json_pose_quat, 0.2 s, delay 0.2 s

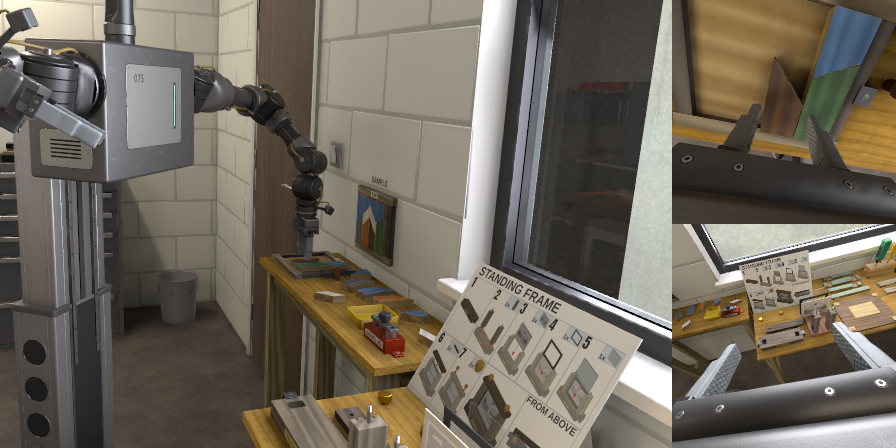R 349 -509 481, 75 44 -50, 54 -84 7, 110. L 294 581 51, 0 0 -100, 61 -79 0, 53. Base. Camera 871 -1220 558, -25 94 -21, 96 27 5
{"right": {"position": [0.349, -0.509, 0.481], "rotation": [0.115, -0.825, -0.261, -0.488], "gripper": 0.110}, "left": {"position": [0.294, 0.581, 0.051], "rotation": [0.001, 0.946, 0.323, -0.002], "gripper": 0.053}, "base": [0.000, 0.000, 0.000]}

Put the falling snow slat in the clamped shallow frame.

{"left": {"position": [0.352, 0.522, 0.066], "rotation": [-0.013, 0.971, 0.234, 0.051]}}
